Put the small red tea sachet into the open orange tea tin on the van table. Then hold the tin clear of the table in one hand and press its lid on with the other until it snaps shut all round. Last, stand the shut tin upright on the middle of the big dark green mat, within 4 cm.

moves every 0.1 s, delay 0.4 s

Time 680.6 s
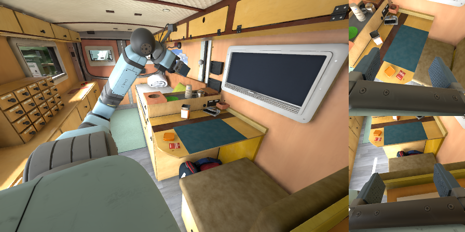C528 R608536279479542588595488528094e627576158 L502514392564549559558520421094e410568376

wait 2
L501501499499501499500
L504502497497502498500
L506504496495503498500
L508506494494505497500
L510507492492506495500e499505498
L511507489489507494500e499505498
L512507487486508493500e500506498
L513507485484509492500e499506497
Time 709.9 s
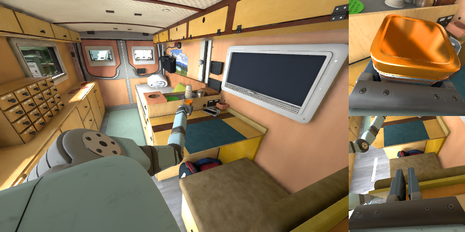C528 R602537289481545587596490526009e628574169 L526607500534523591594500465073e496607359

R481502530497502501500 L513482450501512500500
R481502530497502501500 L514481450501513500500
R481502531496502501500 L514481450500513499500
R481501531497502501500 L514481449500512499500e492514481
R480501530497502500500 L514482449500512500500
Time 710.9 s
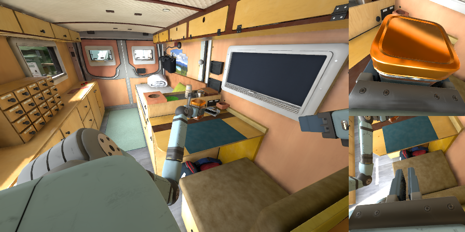C528 R581539323486556582598495520009e621564206 L539586445568523570571500430073e489631331

R481502529497502500500 L513492446500513500500
R482504528497502500500 L513494446500513500500e493508480
R483505526 L513496446500513500500e492508479
R484507525498501500500 L514497445500513500500e493508478
R485510523 L514498445500513499500e493508478
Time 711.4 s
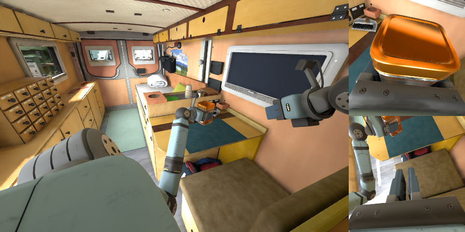C528 R570540340488560579599499516009e613558223 L545580417582522553555500416073e487636320

R486512520499501501500 L513498445500513499500e485508483
R487513518 L512498447500512500500e484507484
R489515516 L511499452500511500500e483505489
R490516514 L510499460500510500500e485504493
R492515512 L507500473500507500500e492503495
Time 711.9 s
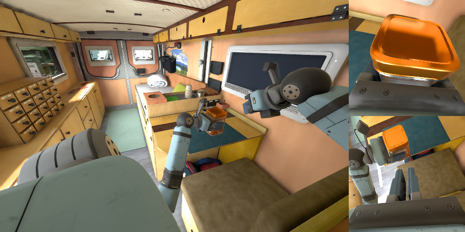C528 R561543354490564576599499514009e603555236 L551578387591523534535500406073e483640308

R492513510 L505500484500505499500
R495509507 L503500493
R497504504
hold
R500500500
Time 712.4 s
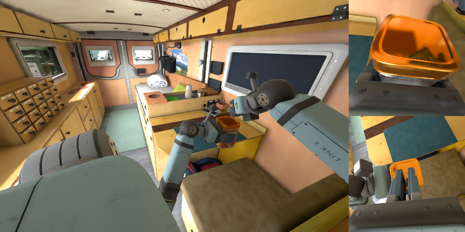C528 R555552363490564576599500513009e596557242 L556577365596523518518500402073e476643302

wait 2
R499505500
R499510500
R500511500
R500509500
R500509500
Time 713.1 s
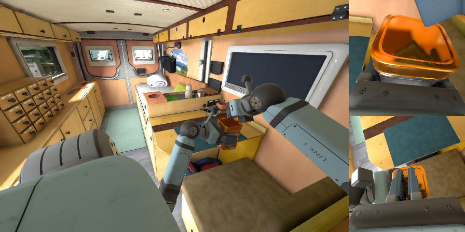C528 R553554365490564576599500513009e594558243 L557577363596522516516500401073e476643302

R500510500
R500512500
R500514500 L499495499
R501515501
R501516501
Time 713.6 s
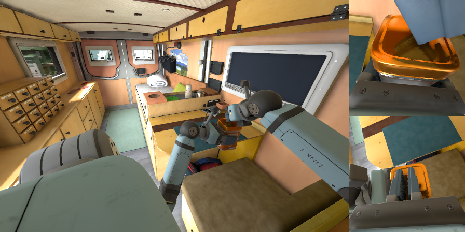C528 R553558365490564576599500513009e594561242 L557578363596523516516500401073e475643302

R501516501
hold
hold
R501516501
R501518501
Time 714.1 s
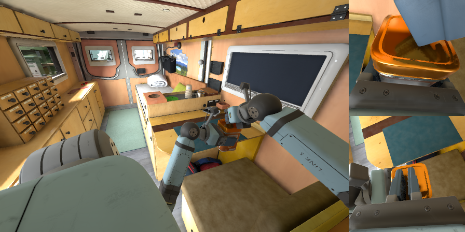C528 R553560365490563577599500513009e594562242 L557579363596523516516500401073e475643301

hold
R502519502
hold
hold
R501518502
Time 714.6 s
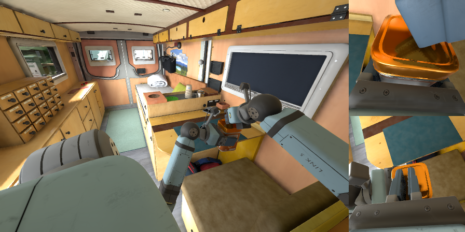C528 R553560365490562577599500513009e595562241 L557579363596523516516500401073e475643301

hold
R501517502
R502512502
R502503502
R501488501
R502473498 L499496501
R508466485 L500503507499498501500
R516469471e520492484 L501505515500496501500
